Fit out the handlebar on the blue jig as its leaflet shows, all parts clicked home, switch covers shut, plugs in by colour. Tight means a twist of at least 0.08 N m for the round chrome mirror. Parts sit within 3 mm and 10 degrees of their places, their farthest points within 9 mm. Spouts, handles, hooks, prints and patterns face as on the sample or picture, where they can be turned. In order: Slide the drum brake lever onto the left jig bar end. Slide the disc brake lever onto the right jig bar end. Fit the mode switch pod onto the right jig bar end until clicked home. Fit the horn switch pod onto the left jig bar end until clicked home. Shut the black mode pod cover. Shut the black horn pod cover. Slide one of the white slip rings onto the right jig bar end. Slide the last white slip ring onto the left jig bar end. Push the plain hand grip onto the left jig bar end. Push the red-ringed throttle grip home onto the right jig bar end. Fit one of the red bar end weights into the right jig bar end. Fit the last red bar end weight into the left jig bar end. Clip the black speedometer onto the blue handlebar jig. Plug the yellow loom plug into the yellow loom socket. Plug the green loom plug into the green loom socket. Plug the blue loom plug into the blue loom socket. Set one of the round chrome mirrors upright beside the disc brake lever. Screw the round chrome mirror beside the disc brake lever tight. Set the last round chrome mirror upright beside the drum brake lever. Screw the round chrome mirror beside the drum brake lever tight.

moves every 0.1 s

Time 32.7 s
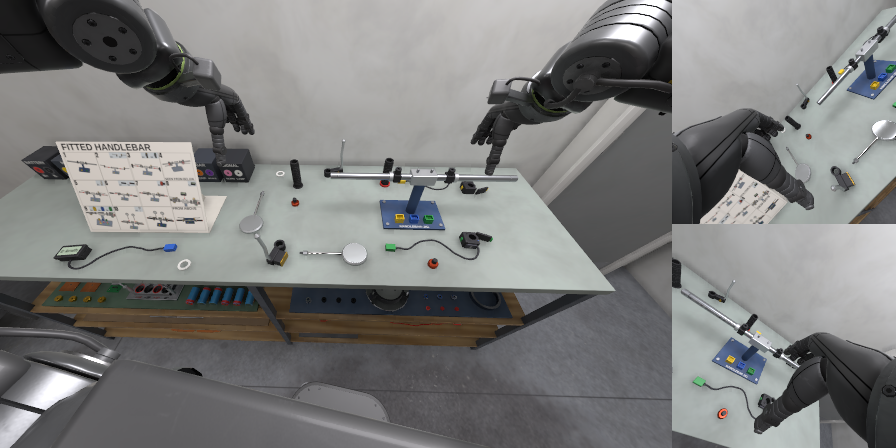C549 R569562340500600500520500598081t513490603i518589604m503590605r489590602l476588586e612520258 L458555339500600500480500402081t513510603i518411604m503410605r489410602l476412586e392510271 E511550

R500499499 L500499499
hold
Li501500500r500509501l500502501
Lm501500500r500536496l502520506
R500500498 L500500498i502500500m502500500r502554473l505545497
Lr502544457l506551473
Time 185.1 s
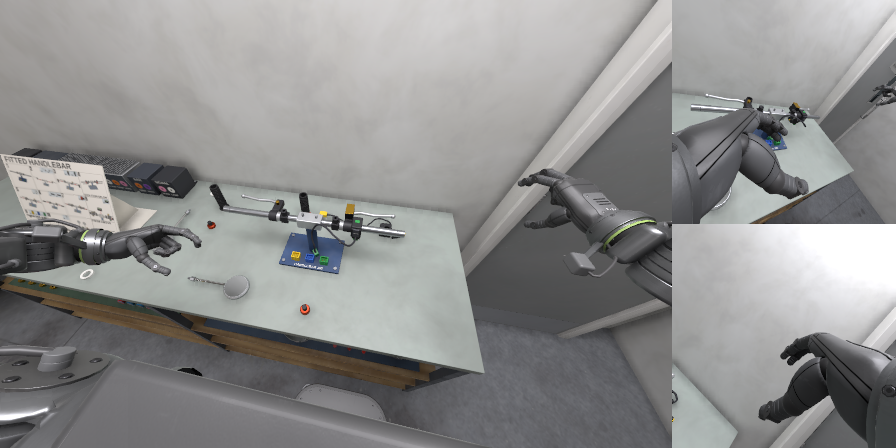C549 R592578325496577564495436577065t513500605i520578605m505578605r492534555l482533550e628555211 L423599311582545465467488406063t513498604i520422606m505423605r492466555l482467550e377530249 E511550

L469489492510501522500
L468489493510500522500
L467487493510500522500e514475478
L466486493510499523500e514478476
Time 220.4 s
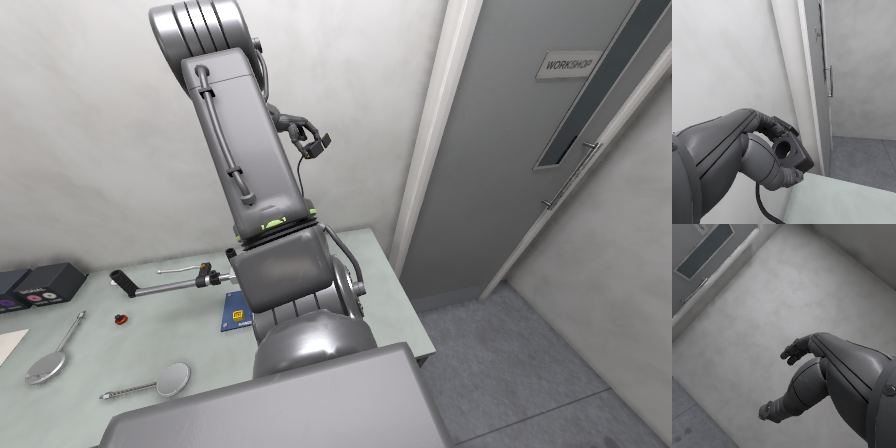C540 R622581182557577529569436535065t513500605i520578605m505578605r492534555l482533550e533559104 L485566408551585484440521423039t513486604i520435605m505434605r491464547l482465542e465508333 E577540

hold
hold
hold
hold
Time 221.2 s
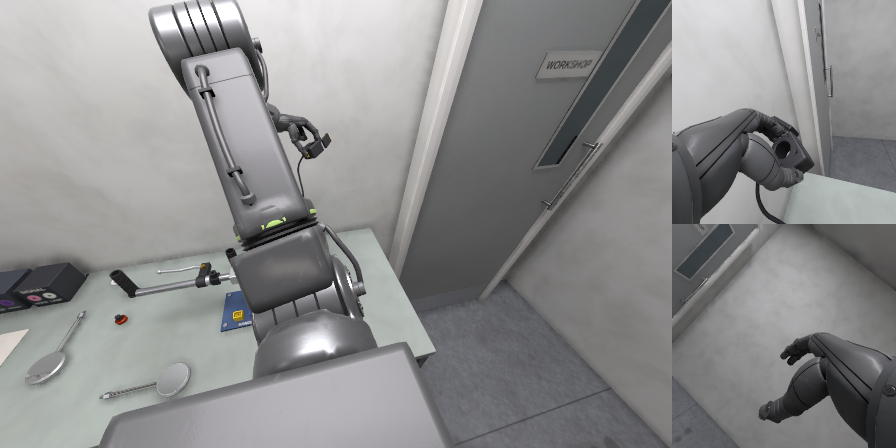C540 R622581182557577529569436535065t513500605i520578605m505578605r492534555l482533550e533559104 L485566408551585484440521423039t513486604i520435605m505434605r491464547l482465542e465508333 E577540

hold
hold
Lt503462485m501519494
L500499499500499500500
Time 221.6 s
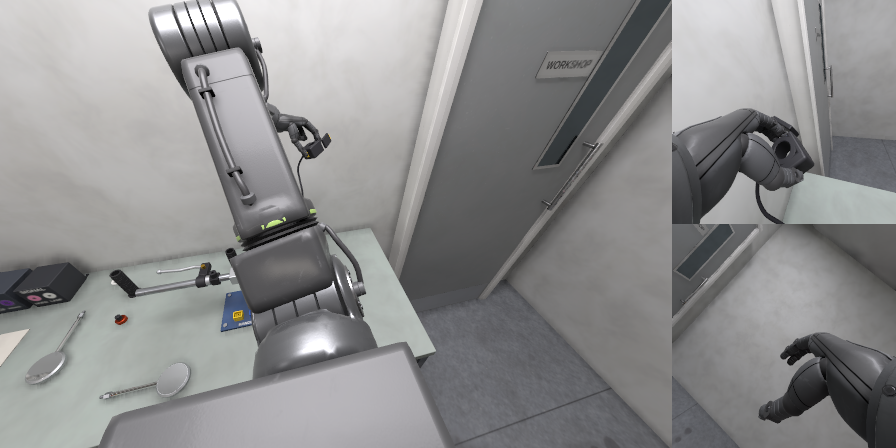C540 R622581182557577529569436535065t513500605i520578605m505578605r492534555l482533550e533559104 L485566408551585484440521423039t513486604i520435605m505434605r491464547l482465542e465508333 E577540

L510502507502496499500
L523505518505493498500
L538508529507489497500
L548510535508486497500
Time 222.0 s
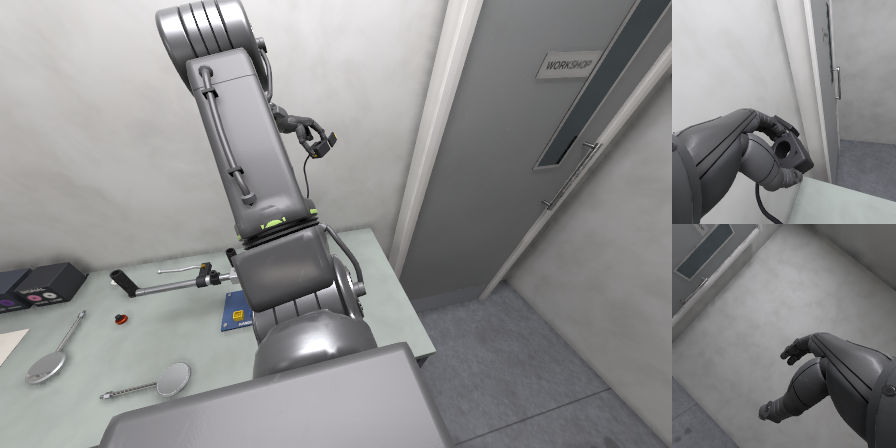C540 R622581182557577529569436535065t513500605i520578605m505578605r492534555l482533550e533559104 L491567414553584491445526420039t512486604i520435605m506434605r491464547l482465542e467509334 E577540

L554507537508482495500
L556502536508480494500
L555496530506478493500
L553490523504477492500
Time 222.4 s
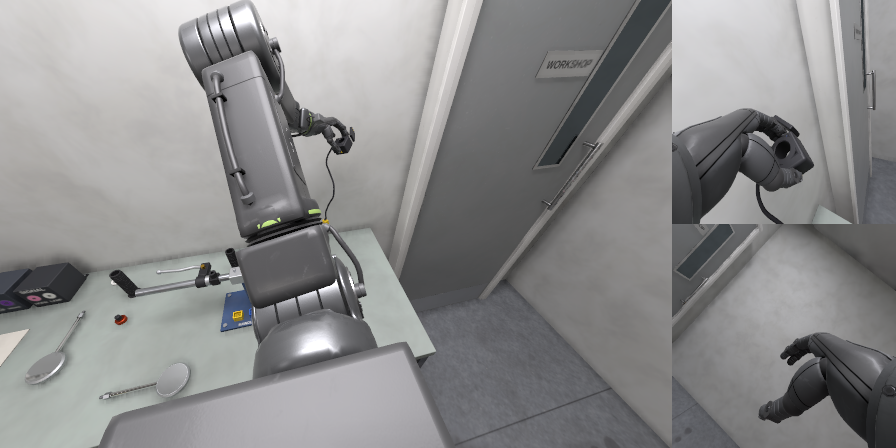C540 R622581182557577529569436535065t513500605i520578605m505578605r492534555l482533550e533559104 L510569426558581509465535413039t512486604i520435605m506434605r491464547l482465542e471510337 E577540

L548486513501477491500
L543484503497478491500e483505497
L537485490492480492500e496493492
L532488478486482493500t506462486i497520495e519477485
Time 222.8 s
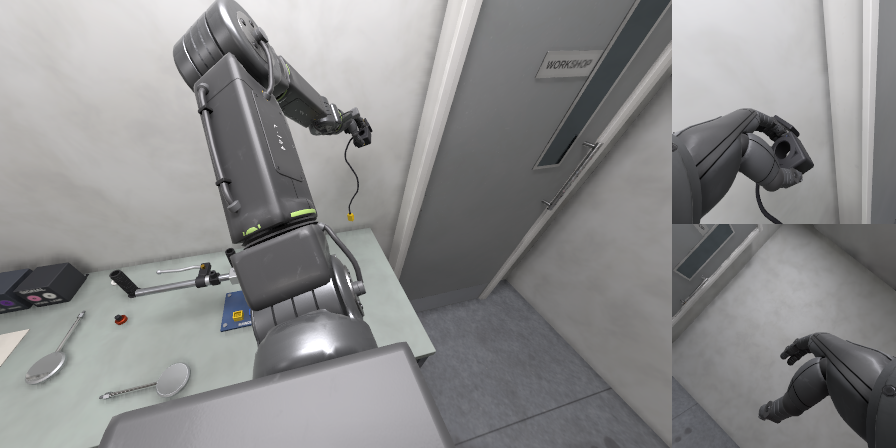C540 R622582182557577529569436535065t513500605i520578605m505578605r492534555l482533550e533559104 L525565430561575524492536407039t511486604i520435605m506434605r491464547l482465542e468510336 E577540

L527494465482487496500
L524499456479491497500
L519502448477495499500
L513504444476499500500
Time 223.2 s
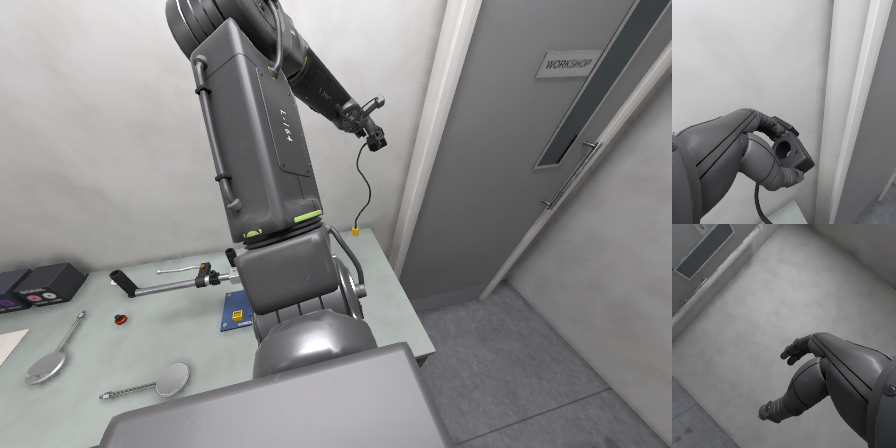C540 R622582182557577529569436535065t513500605i520578605m505578605r492534555l482533550e532559104 L533564417561578514506514401039t513487604i520435605m506434605r491464547l482465542e472502330 E577540

L508505440476503502500
L506506438476507502500e450525497
L506506437477510503500e448535502
L505505437478512503500e450544507
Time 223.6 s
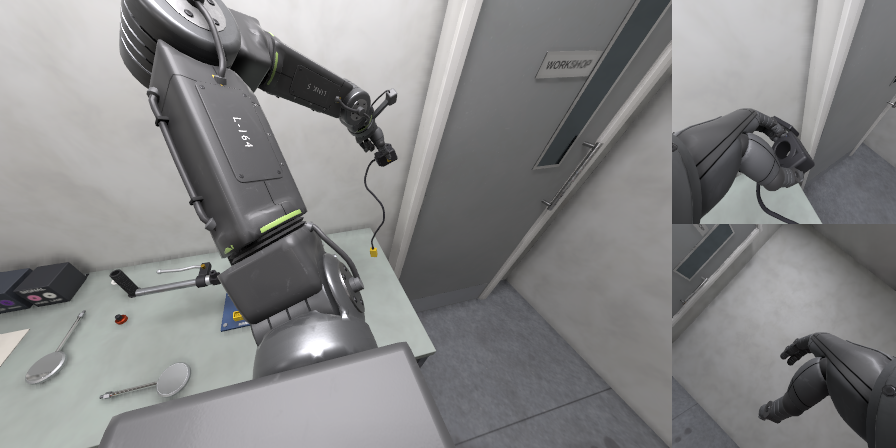C540 R622581182557577529569436535065t513500605i520578605m505578605r492534555l482533550e533559104 L537566396559580490501487401039t513487604i520435605m506434605r491464547l482465542e459507327 E577540

L503503438480513503500e456548509
L501502439481514503500e464546508
L499501441482515502500e474536505
L497499443483515502500e482525501
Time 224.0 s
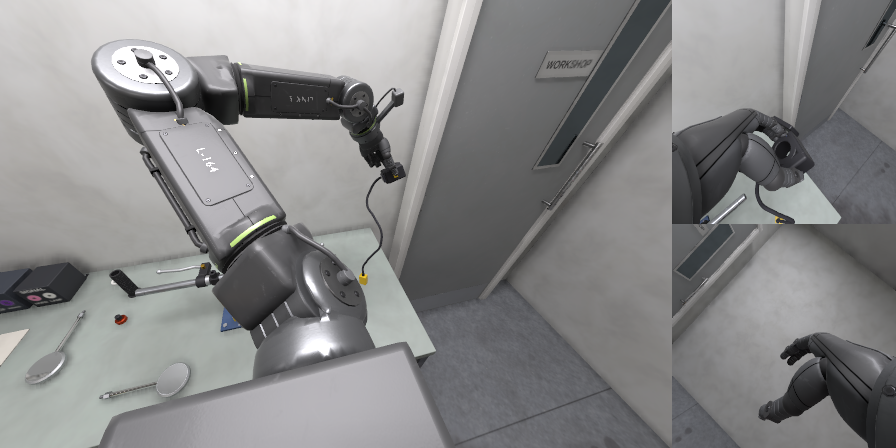C540 R622581182557577529569436535065t513500605i520578605m505578605r492534555l482533550e533559104 L537568374552577464488465407039t513487604i520435605m506434605r491464547l482465542e446520329 E577540

L496498446484515502500
L495497448485515502500
L495497450486515501500
L495497451486515501500
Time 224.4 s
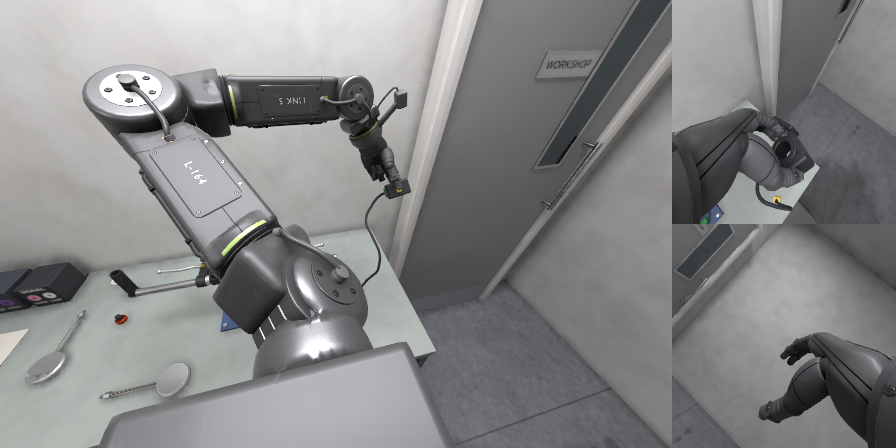C540 R622581182557577529569436535065t513500605i520578605m505578605r492534555l482533550e533559104 L535567356542570443474450418039t513487604i520435605m506434605r491464547l482465542e441525328 E577540

L495497456487514501500
L495497462489512501500
L496498474492508501500
L498499486
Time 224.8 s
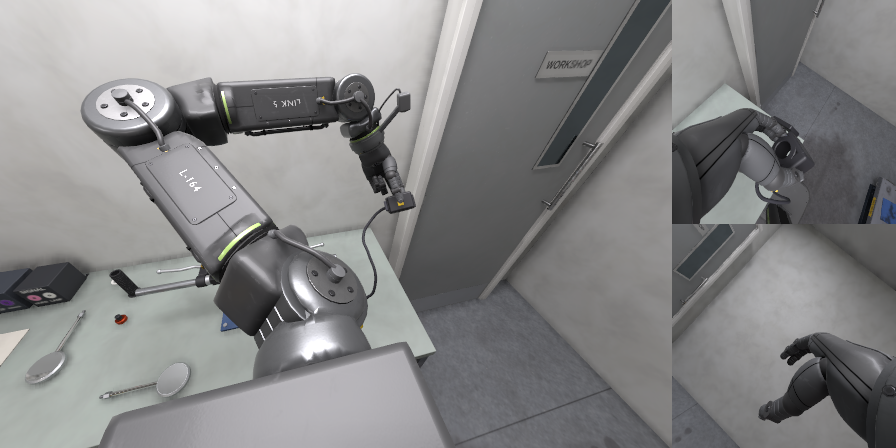C540 R622581182557577529569436535065t513500605i520578605m505578605r492534555l482533550e533559104 L533566342533563429464439429039t513487604i520435605m506434605r491464547l482465542e439528328 E577540

hold
hold
hold
hold
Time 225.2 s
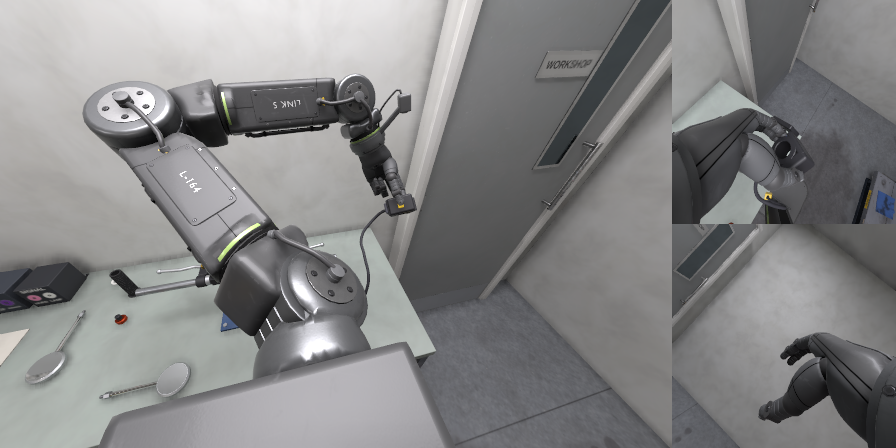C540 R622581182557577529569436535065t513500605i520578605m505578605r492534555l482533550e533559104 L533566341531562428463438431039t513487604i520435605m506434605r491464547l482465542e439529328 E577540

L499499500
hold
L499499500
hold
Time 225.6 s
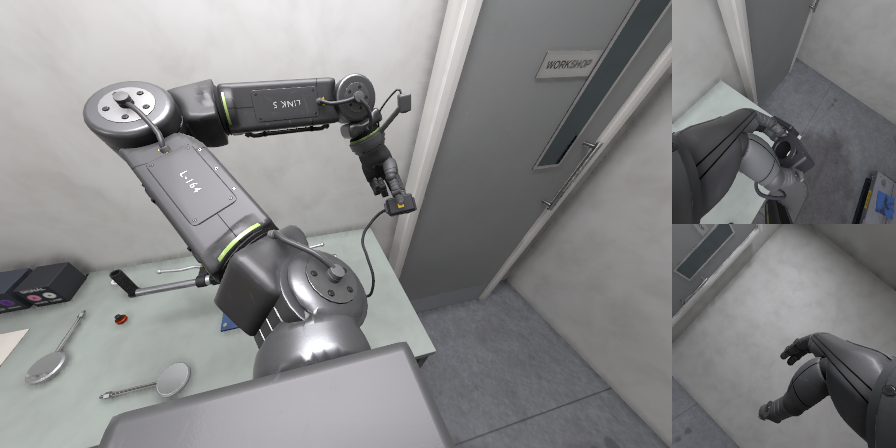C540 R622581182557577529569436535065t513500605i520578605m505578605r492534555l482533550e533559104 L533566341531562428463438431039t513487604i520435605m506434605r491464547l482465542e439529328 E577540

hold
hold
B497499507
B491497519
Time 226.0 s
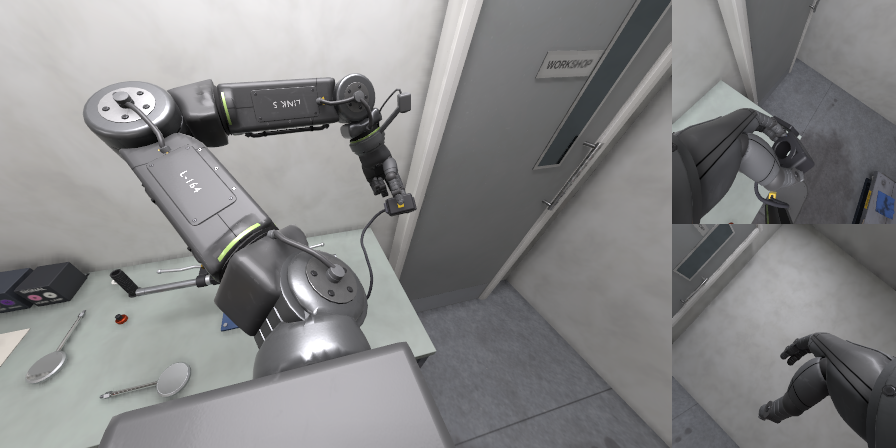C540 R622581182557577529569436535065t513500605i520578605m505578605r492534555l482533550e532559104 L533566341531562428463438431039t513487604i520435605m506434605r491464547l482465542e439529328 E577540

B484494534
B477492547
B472490559
B468489567
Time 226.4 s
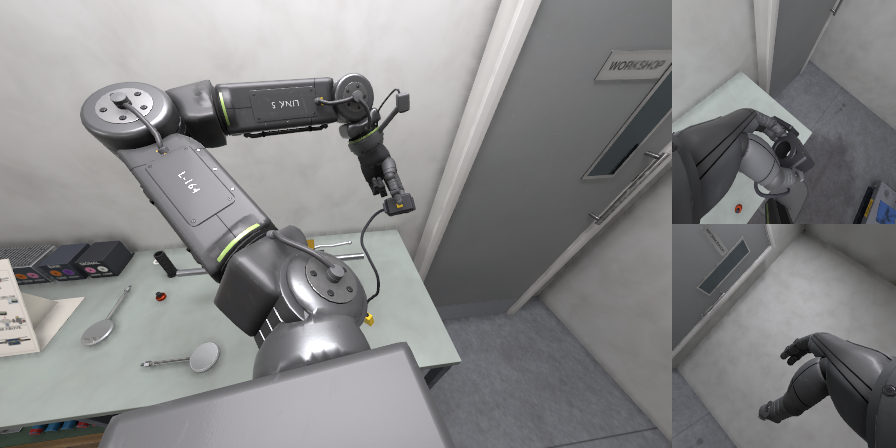C540 R622581182557577529569436535065t513500605i520578605m505578605r492534555l482533550e531558104 L532566341531562428463438431039t513487604i520435605m506434605r491464547l482465542e438529327 E577540

B466488572
B465487574
Lt503462485 B466487573
B469488569
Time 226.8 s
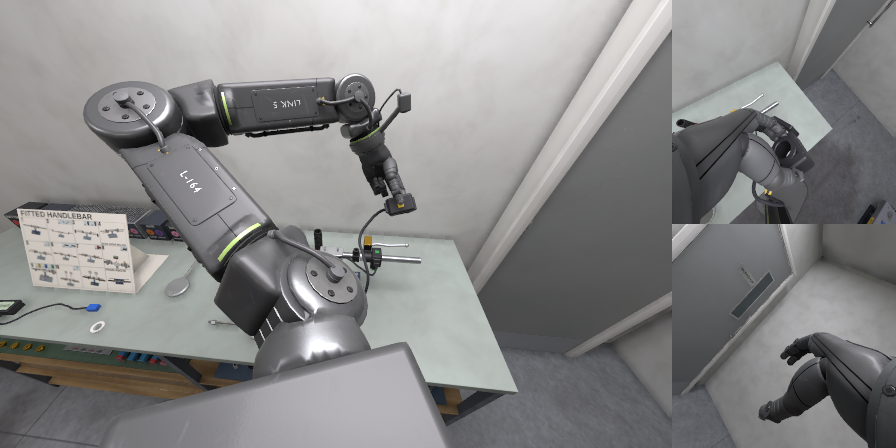C540 R623581182557577529569436535065t513500605i520578605m505578605r492534555l482533550e533559104 L533566341532562428463438431039t513487604i520435605m506434605r491464547l482465542e440529328 E577540

B472489561
B476491550
B482494538
Li498519496m499519494 B489497524
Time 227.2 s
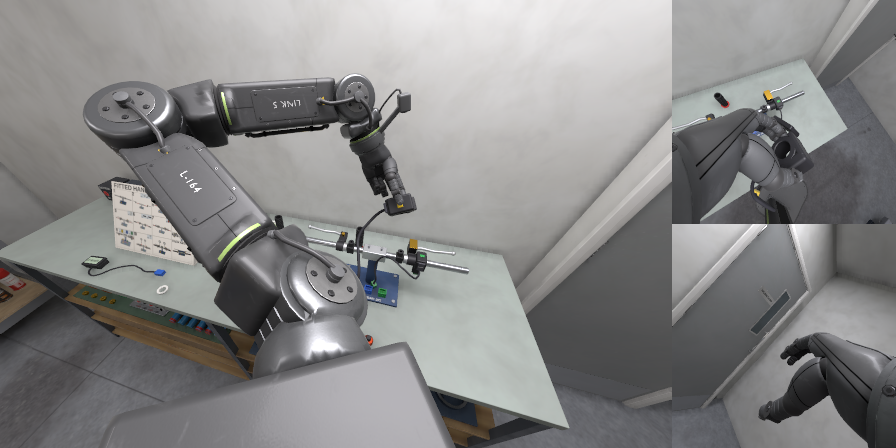C540 R623581182557577529568436535065t513500605i520578605m505578605r492534555l482533550e534559105 L533566341532562428463438431039t512486604i520435605m506434605r491464547l482465542e440529329 E577540

B495499511
B497502509
B494506520
B489510536
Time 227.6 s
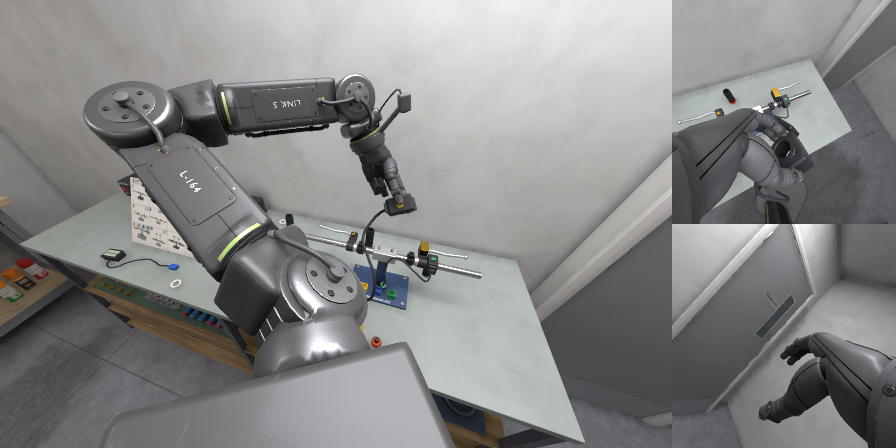C540 R622582183557577529569436535065t513500605i520578605m505578605r492534555l482533550e532559105 L533566341531562428463438431039t512486604i520435605m506434605r491464547l482465542e438529329 E577540

B485514550
Lt505463486i498520495m499520493 B481517560
B478519568
B477519573
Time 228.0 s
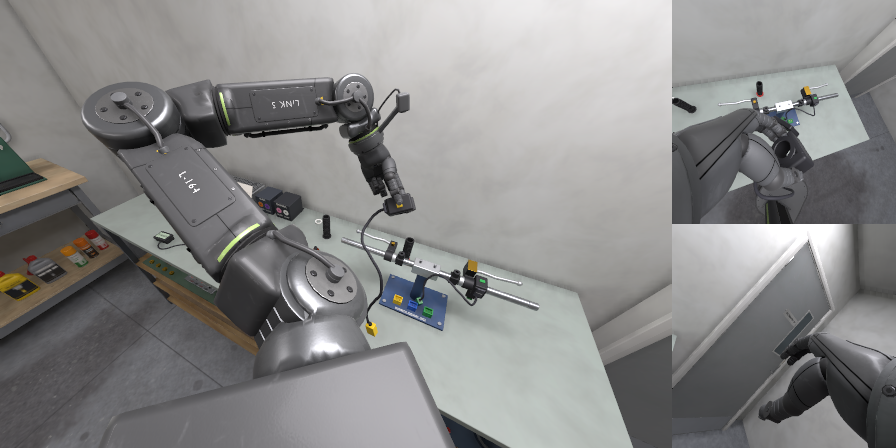C540 R622581182557577529569436535065t513500605i520578605m505578605r492534555l482533550e532559104 L532566341531562428463438431039t513486604i520435605m505434605r491464547l482465542e439529328 E577540

B477519574
B477519572
B479518567
B482516560
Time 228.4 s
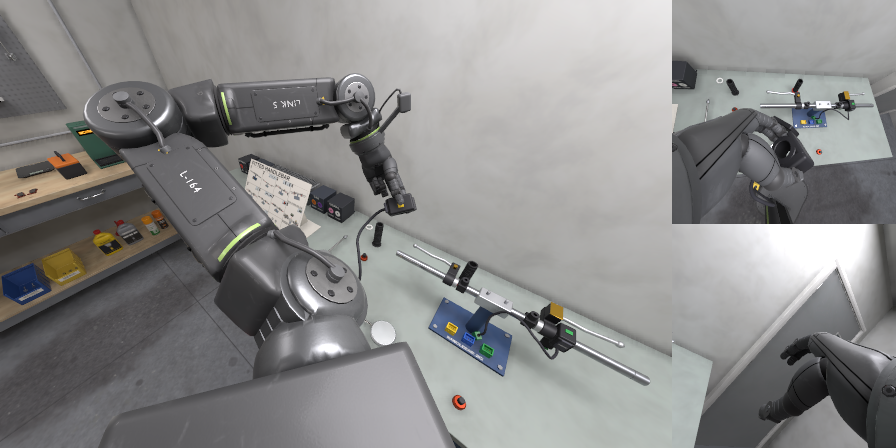C540 R622581182557577529569436535065t513500605i520578605m505578605r492534555l482533550e533559104 L533566341531562428463438431039t513486604i520435605m505434605r491464547l482465542e439529328 E577540

B485513549
B489510536
B493506522
B498503510
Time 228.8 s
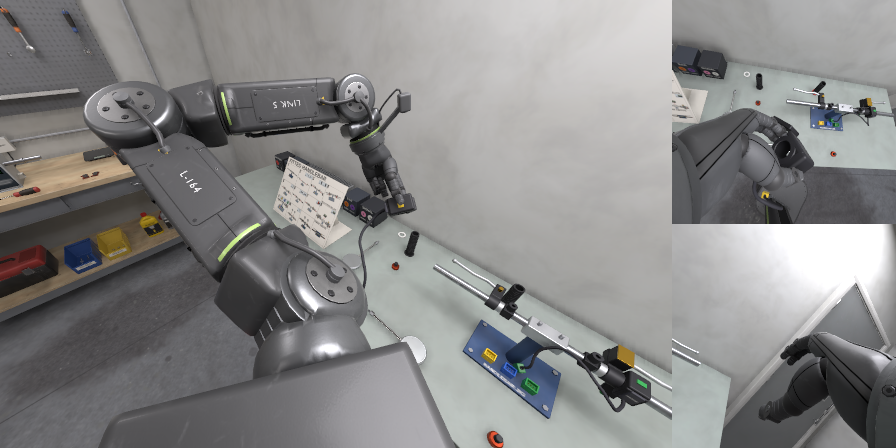C540 R623581182557577529568436535065t513500605i520578605m505578605r492534555l482533550e534559103 L533566340532561428463438431039t513486604i520435605m505434605r491464547l482465542e440529327 E577540

B501505510
B504511522
B505518538
B506524551
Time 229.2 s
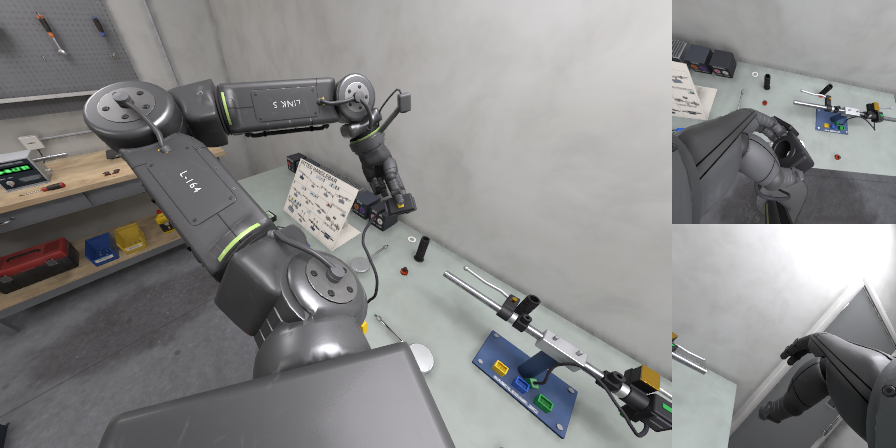C539 R622582183557577530569436535065t513500605i520578605m505578605r492534555l482533550e532559107 L533565341531562428463438430039t513486604i520435605m505434605r491464547l482465542e439529331 E577540

B507529561
B508532569
B508534573
B508535574
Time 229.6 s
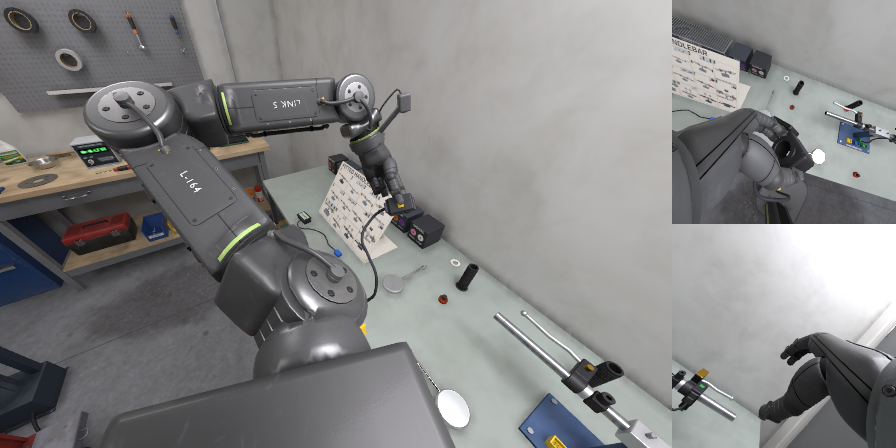C540 R622581182557577529569436535065t513500605i520578605m505578605r492534555l482533550e533559104 L533566341531562428463438431039t513486604i520435605m505434605r491464547l482465542e439529328 E577540

B508534572
Lt503462485 B508531568
B507527559
B506522548
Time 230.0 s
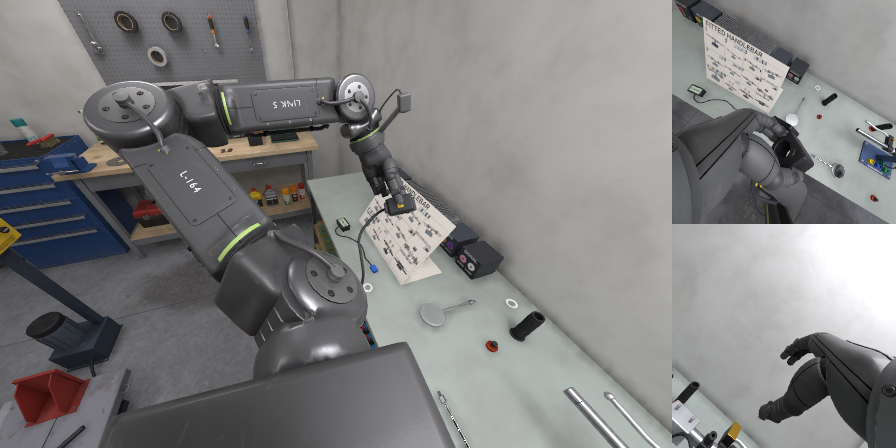C540 R622581182557577529569436535065t513500605i520578605m505578605r492534555l482533550e533559103 L533566341531562428463438431039t512486604i520435605m505434605r491464547l482465542e439529327 E577540

B504516535
B503510521
hold
hold
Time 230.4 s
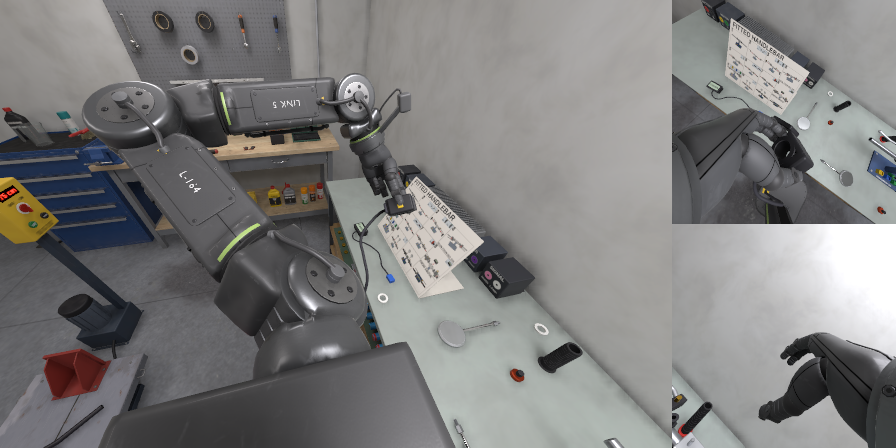C540 R622581182557577529569436535065t513500605i520578605m505578605r492534555l482533550e533559103 L533566340532562428463438431039t512486604i520435605m505434605r491464547l482465542e439529327 E577540

hold
hold
hold
hold
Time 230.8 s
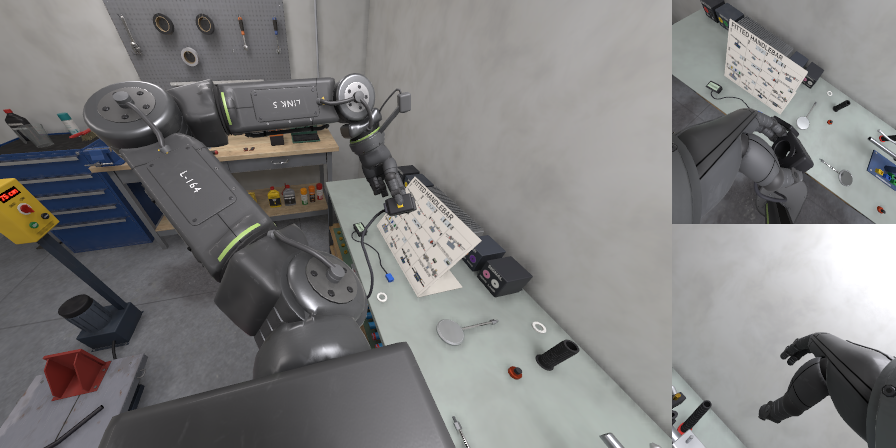C540 R622581182557577529569436535065t513500605i520578605m505578605r492534555l482533550e533559105 L533566341531562428463438431039t512486604i520435605m505434605r491464547l482465542e439529329 E577540

hold
hold
hold
hold
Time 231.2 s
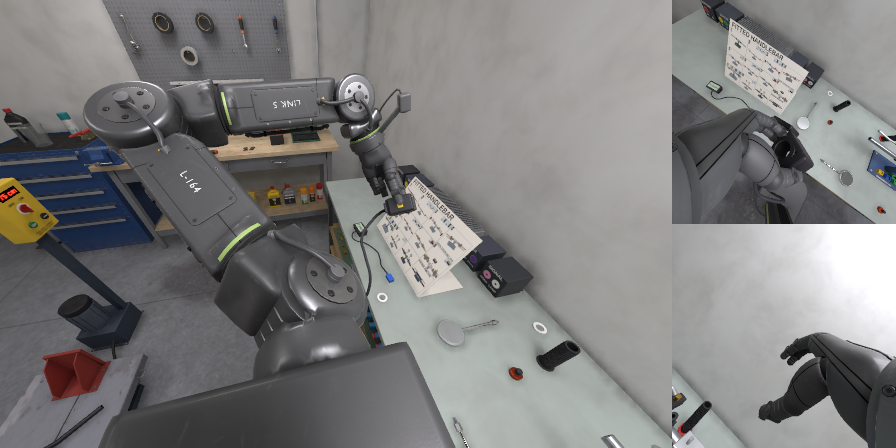C540 R622581182557577529569436535065t513500605i520578605m505578605r492534555l482533550e533559104 L533566341531562428463438431039t512486604i520435605m505434605r491464547l482465542e439529328 E577540

L501500499
L506503498498498501500e504504507
L514507495495496502500e509509516
L523511490492494504500e516516526
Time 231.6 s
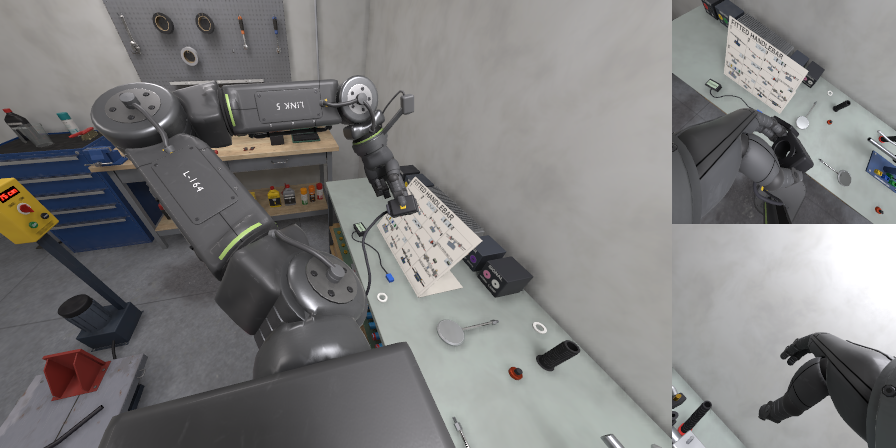C540 R622581182557577529569436535065t513500605i520578605m505578605r492534555l482533550e533559104 L535567340532561427465436431039t512486604i520435605m505434605r491464547l482465542e441530330 E577540

L532513485490493505500e524523535
L539513479488493505500e532531541
L544511474487492505500e540541545
L548508467485492506500e550546546
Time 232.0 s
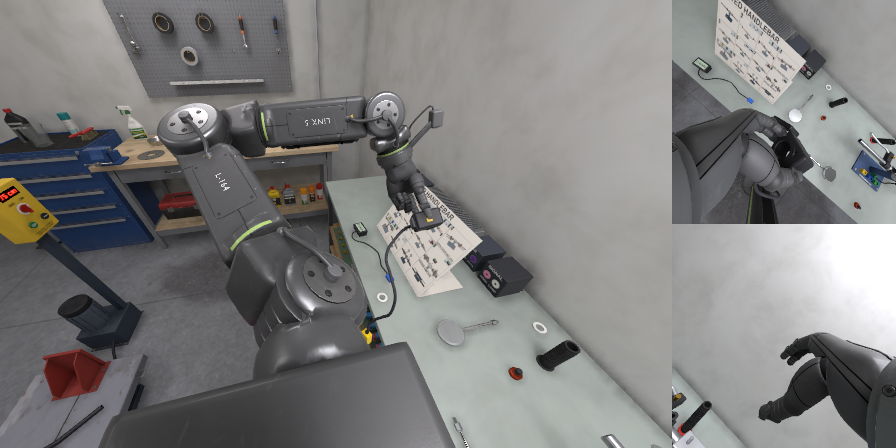C540 R622581182557577529569436535065t513500605i520578605m505578605r492534555l482533550e533559104 L547571334535553423474426438039t512486604i520435605m505434605r491464547l482465542e450539343 E577540

L551504459483493507500e562550545
L553500450481494507500e571544539
L552496443480495507500e573532530
L549493437480496507500e571518520
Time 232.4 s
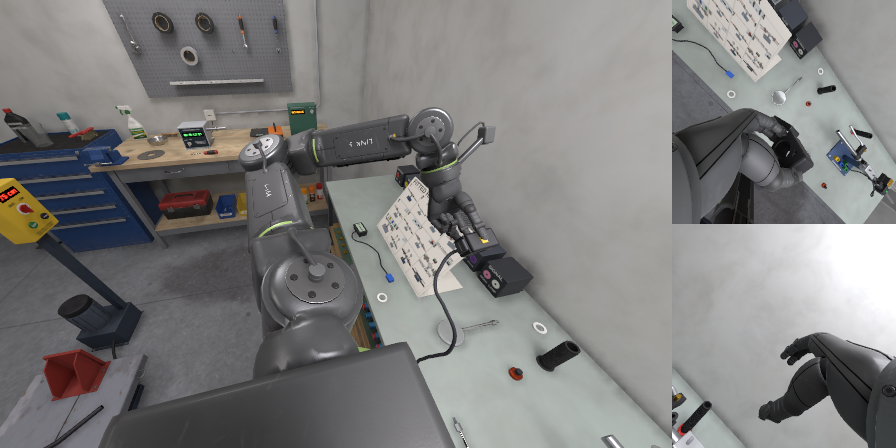C540 R622581182557577529569436535065t513500605i520578605m505578605r492534555l482533550e533559104 L564572318537539416485413453039t512486604i520435605m505434605r491464547l482465542e472555356 E577540

Re500501500 L543490432479498506500e566504512
L537489429479499506500
L530489428479500506500
L524492430479500506500
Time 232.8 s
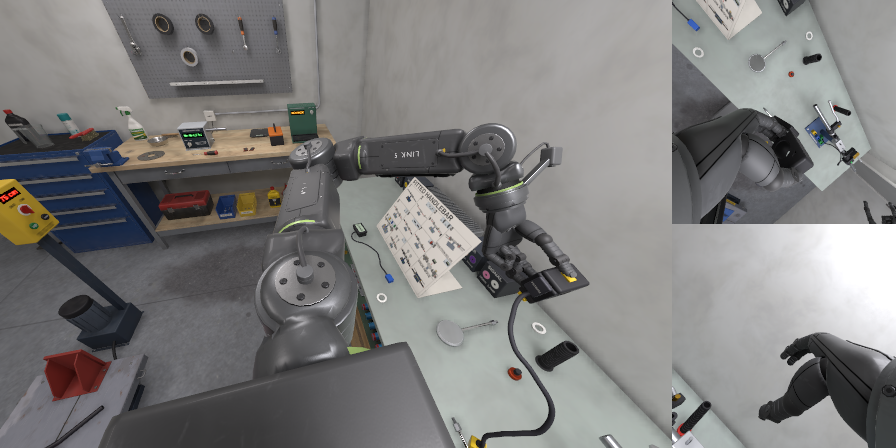C540 R622582182557577529569436535065t513500605i520578605m505578605r492534555l482533550e532560104 L577569295536522409493404474039t512486604i520435605m505434605r491464547l482465542e494557359 E577540

L518494434480499506500e537468495
L512497442482499505500e529460492
Re501499500 L508498454485498504500e519459492
L504499468489497503500e512470494
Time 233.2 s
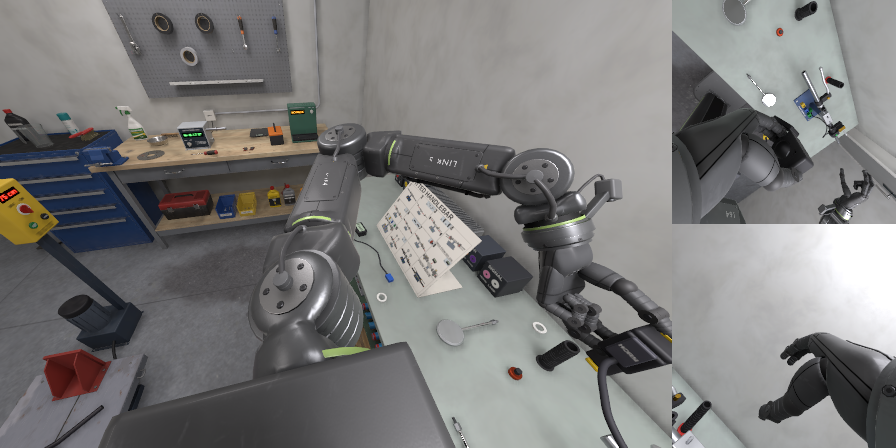C540 R622581182557577529569436535065t513500605i520578605m505578605r492534555l482533550e532559104 L582566274534506406500400494039t512486604i520435605m505434605r491464547l482465542e506547357 E577540

L501500484e507488497
L499500494497499501500
Lt504466488i498518496m500518494
Lt503473492i498514497m500515495
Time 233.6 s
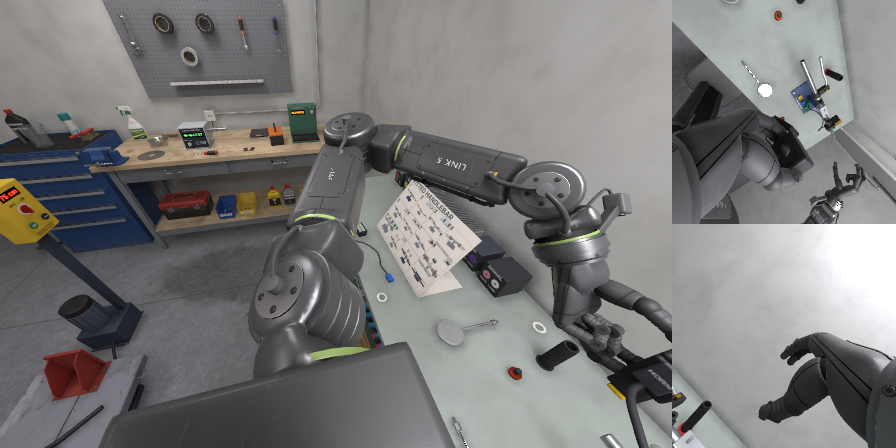C540 R622582182557577529569436535065t513500605i520578605m505578605r492534555l482533550e532559104 L583566270536502407502400499039t512486604i520435605m505434605r491464547l482465542e508544356 E577540

hold
hold
hold
hold
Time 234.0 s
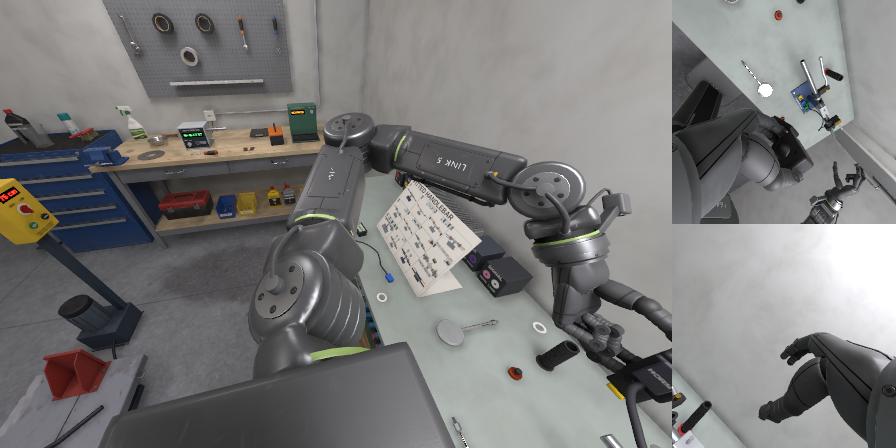C540 R622582182557577529569436535065t513500605i520578605m505578605r492534555l482533550e532559104 L583566270536501407502400499039t512486604i520435605m505434605r491464547l482465542e508544356 E577540

hold
L498499501
hold
hold
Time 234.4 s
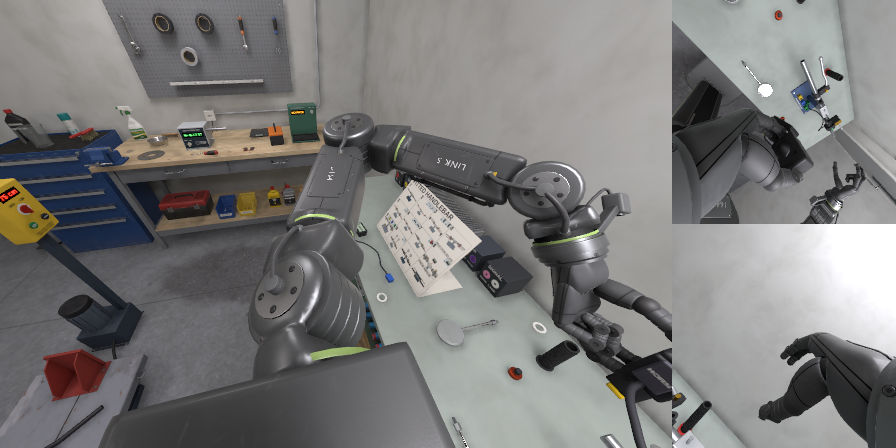C540 R622582182557577529569436535065t513500605i520578605m505578605r492534555l482533550e532559104 L583566270536501407502400499039t512486604i520435605m505434605r491464547l482465542e508544356 E577540

hold
hold
hold
hold
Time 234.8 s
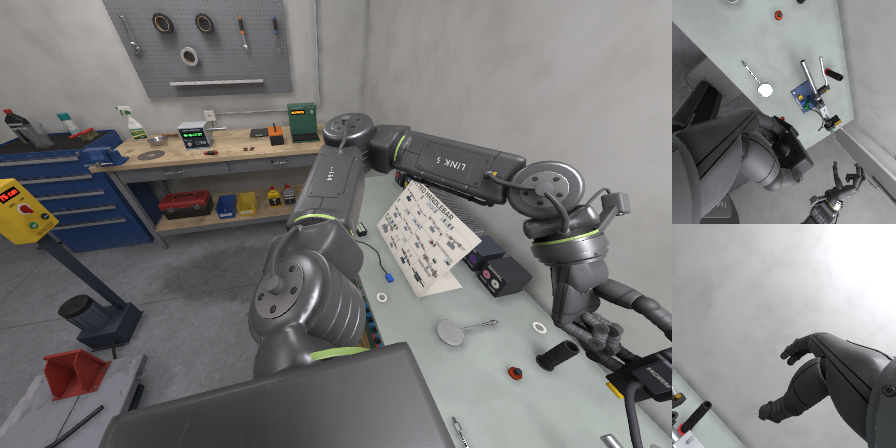C540 R622582182557577529569436535065t513500605i520578605m505578605r492534555l482533550e532559104 L583566270536501407502400499039t512486604i520435605m505434605r491464547l482465542e508544356 E577540

L498500500
hold
hold
hold
